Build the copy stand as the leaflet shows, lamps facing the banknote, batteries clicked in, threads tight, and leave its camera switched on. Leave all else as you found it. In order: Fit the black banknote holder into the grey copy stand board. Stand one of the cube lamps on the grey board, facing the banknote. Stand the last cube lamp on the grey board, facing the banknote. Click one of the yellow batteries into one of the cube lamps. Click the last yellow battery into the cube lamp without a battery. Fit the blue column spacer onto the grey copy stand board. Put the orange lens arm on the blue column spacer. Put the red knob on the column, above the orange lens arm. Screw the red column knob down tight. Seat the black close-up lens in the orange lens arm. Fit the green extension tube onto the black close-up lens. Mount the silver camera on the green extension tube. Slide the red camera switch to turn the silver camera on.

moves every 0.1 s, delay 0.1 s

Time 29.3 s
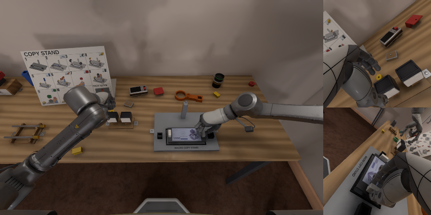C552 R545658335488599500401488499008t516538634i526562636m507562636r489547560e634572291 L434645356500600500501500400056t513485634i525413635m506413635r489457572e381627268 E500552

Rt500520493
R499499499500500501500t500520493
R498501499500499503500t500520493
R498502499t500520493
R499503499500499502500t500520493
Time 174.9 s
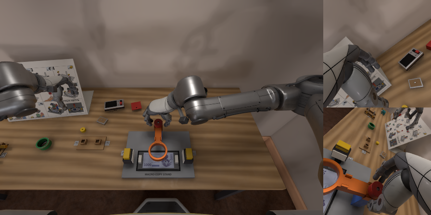C552 R492636334502600500400502505048t513519634i525582635m507583635r489543571e602569324 L398621354500600500499500400072t511493634i525404636m507405635r489457571e343562258 E500552

R501497501499452501500
R501497500499451500500
R500497498499449500500
R500497498499448500500
R501498498499447500500
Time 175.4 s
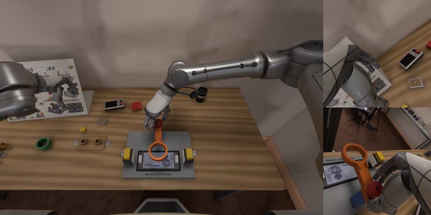C552 R492636334500600501435501424048t513519634i525583635m507583635r489543571e584562333 L398621354500600500499500400072t511493634i525404636m507405635r489457571e343562258 E500552

R501499498499447499500t501504500i500501500m500496500e450505512
R500499498499448499500
R500499499500459499500m500495500e459498507
R501499499500473499500t500503500m500496500
R502499498500486499500t500503500m500496500
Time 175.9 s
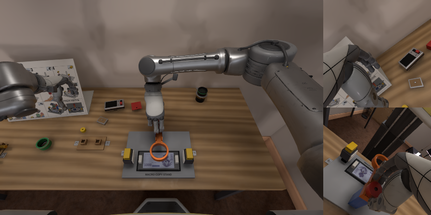C552 R493635334499600500515500401042t514523634i525583635m507578635r489543571e565563337 L399621354500600500499500400072t511493634i525404636m507405635r489457571e343562258 E500552

R502499499500495499500m500496500
R501499499t500503500m500496500
Rt500498500m500496500
Rm500496500
Rm500496500
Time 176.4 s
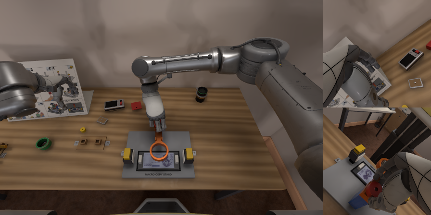C552 R493635334500600500523500403038t514524634i525583635m507572635r489543571e563562337 L399621354500600500499500400072t511493634i525404636m507405635r489457571e343562258 E500552

R501499499501502500500t500501500m500499500
R502499499500509500500t501512498i500495499m500496498r500500498
R502500499500520501500t502521495i499490499m500491496r500500497
R502500499500532501500t502525493i499488498m499489495r500500497e527502496
R502499499500541500500t502522494r500500497
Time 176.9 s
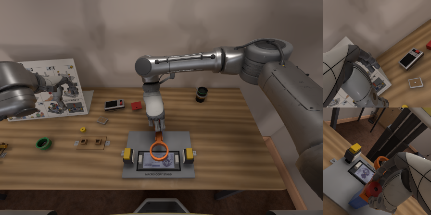C552 R493635334500600501502501400030t515527633i525576634m507571635r489543569e570563336 L399621354500600500499500400072t511493634i525404636m507405635r489457571e343562258 E500552

R502499498500545500500t502523494i500494499m499486495r500500497
R502499497500541501500t501522494m500485495r500500497e536499491
R502499497500531501500t501523493r500501497
R501499497500519501500t501523493r500501497
R501499497499509501500t501523493r500501497
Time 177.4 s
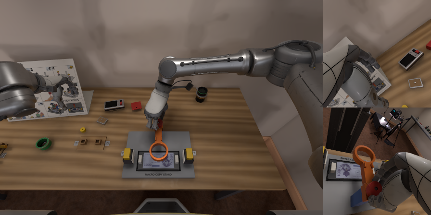C552 R492635335501600501439501420027t515528634i525573634m506571635r489544564e586562332 L398621354500600500499500400072t511493634i525404636m507405635r489457571e343562258 E500552

Rt501523493r500501497
Rt501524493
Rt501523493r500501498
R502499496500503500500t502532489i499491498m499481492r500501499
R502499495500510500500t503538484i499488496m499478490
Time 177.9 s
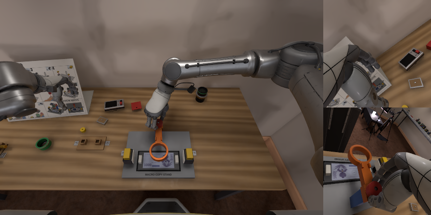C552 R492635334500600500435500424027t515528634i525572634m506570635r489546560e587562332 L398621354500600500499500400072t511493634i525404636m507405635r489457571e343562258 E500552

R502499495500516500500t504541483i499486496m499476489
R502499495500518500500t504541483e512494496
R502499495500519500500t504541483
R502500496500519500500t504541483
R502500496500519500500t504542482
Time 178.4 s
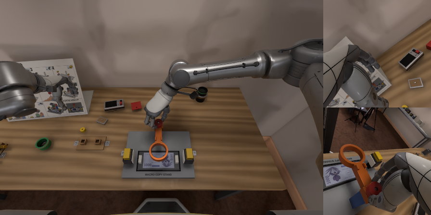C552 R492635334501600500416501446026t515528634i525571634m504569635r489546560e594559329 L398621354500600500499500400072t511493634i525404636m507405635r489457571e343561258 E500552

R502500496500519500500t504541482i498487496
R502500496500519500500t504541482
R502500496500519500500t503541483
R502499496500517501500t503541483
R502499496500513501500t503541483
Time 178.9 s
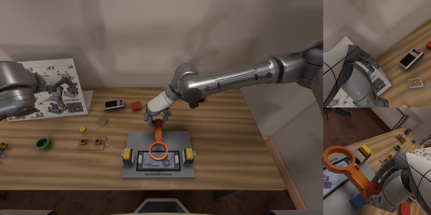C552 R492635334501600500403501477026t515528634i524571634m504569635r489546560e599560326 L398621354500600500499500400072t511493634i525404636m507405635r489457571e343561258 E500552

R501500496500509500500t503541483
R501500496500507500500t503541483
R501500496500507500500t502541483e503504498
R501500496500507500500t502541483
R501500496500507500500t502541483
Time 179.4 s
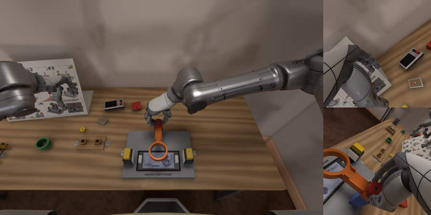C552 R492635334501600501400501491026t515528634i525571634m504569636r489546560e601562325 L398621354500600500499500400072t511493634i525404636m507405635r489457571e343561258 E500552

R501499498500500500500t502541483
Rt502541483m502476489
Rt501541483
Rt501541483m500477489
Rt501541483
